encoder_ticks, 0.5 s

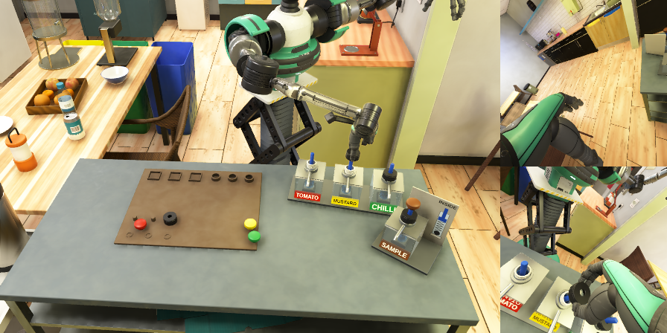R joints 103 36 -112 65 141 -87 -103, 503 -174 190, -1 -1 -100, -58 82 -1, 35, tips 16 21 124, 24 71 125, 6 70 125, -10 43 56, -22 42 51. L joints 110 86 -61 109 92 -100 22, 381 400 464, 0 0 -100, -100 0 0, 96, tips 15 12 123, 21 -106 124, 4 -106 125, -13 -107 122, -28 -104 102. Torso joints 338. Base. Camera 1083 -1080 985, -59 49 -64, 65 76 -1
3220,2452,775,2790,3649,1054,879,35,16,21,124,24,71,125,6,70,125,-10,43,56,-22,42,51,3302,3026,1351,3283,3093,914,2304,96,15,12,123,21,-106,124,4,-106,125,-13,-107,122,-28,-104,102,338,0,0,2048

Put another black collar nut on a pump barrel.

3206,2453,776,2792,3637,1069,873,21,17,40,119,23,61,123,6,60,122,-11,43,56,-22,42,51,3303,3025,1351,3283,3093,914,2305,96,15,12,123,21,-106,124,4,-106,125,-13,-107,122,-28,-104,102,338,0,0,2048
